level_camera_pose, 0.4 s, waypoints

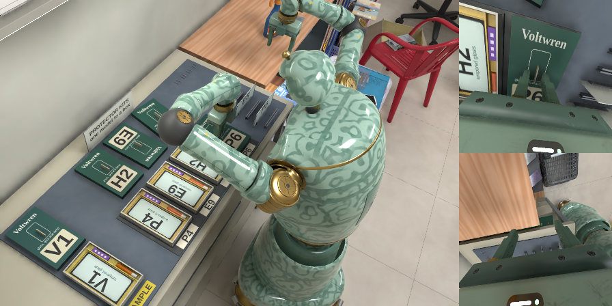R 293 925 1268, 0 100 0, 87 0 -49, 75. L 75 1030 907, -1 100 1, 49 -1 87, 24. Base. Camera 1898, 8 78 62, 99 -11 0
R573731567500600500587500451075 L519757477499600501549499587024 B500500500

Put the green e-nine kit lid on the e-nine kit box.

L508750474500600501549500587046
